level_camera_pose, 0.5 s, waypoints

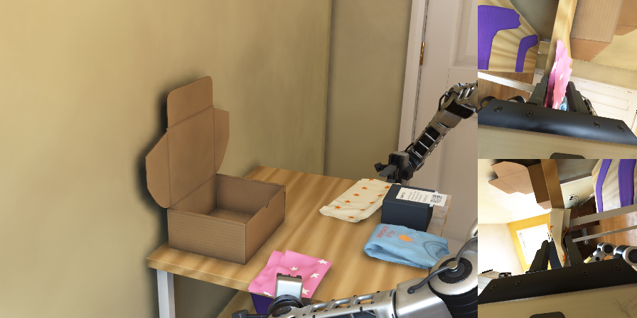R 433 648 1602, -64 3 -77, 2 100 2, 31. L 90 643 1000, 5 26 96, 11 -96 25, 37. Base. Camera 652, 0 34 94, 100 0 0
R608662650436503423502600502031 L523661500505526596511404525037 B500500500

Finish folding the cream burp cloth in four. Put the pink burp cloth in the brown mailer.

R608660651436503423502600502018 L522660500505526596511404525025
